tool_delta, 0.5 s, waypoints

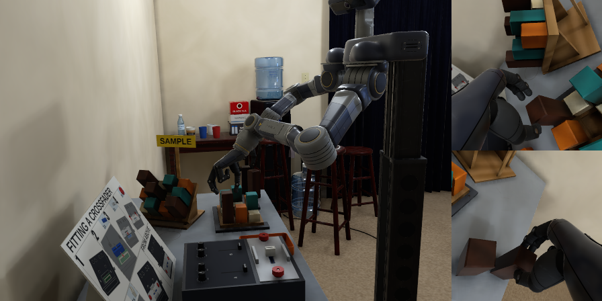R 65 424 1575, 0 100 0, -100 0 -7, 33, tips 15 22 124, 24 70 125, 6 70 125, -10 40 65, -21 39 58. L -16 402 1222, 1 98 -21, 100 0 7, 48, tips 15 -15 124, 24 -78 125, 6 -78 125, -10 -43 58, -22 -42 53. Base. Camera 1378, -1 21 98, 100 4 0

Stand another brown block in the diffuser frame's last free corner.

R515522469500500500484t504535488i498481495m499483493r500500494l501500496 L423449474501512509504t501502500i500498500m500498500r500503506l501503505 B500500500
